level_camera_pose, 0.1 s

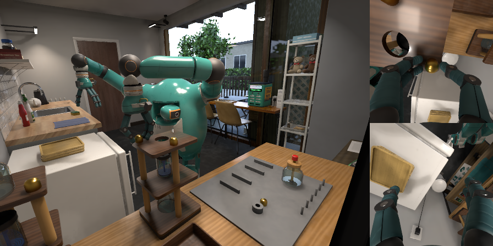R -557 158 1002, 0 100 0, 95 1 -31, 126, tips 0 -75 146, 12 74 147, -12 74 147. L -169 214 584, 0 100 0, -71 0 -70, 33, tips 0 25 145, 12 -25 147, -12 -24 146. Base. Camera 1315, -1 28 96, 100 5 0
R361539500500600500595501469126t500500500i500500500m500500500 L458554396500600500429500430033t500500500i500500500m500500500 B500500500

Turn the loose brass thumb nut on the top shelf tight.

R361539501 L458553396500600500470500405033t500499500m500501500
